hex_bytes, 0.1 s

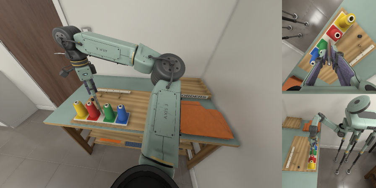R -252 307 385, 0 100 0, -54 0 84, 14. Base. Camera 1310, 0 64 77, 100 0 0

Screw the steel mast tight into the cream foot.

7FB7FD8018057FAA92FF5800800800
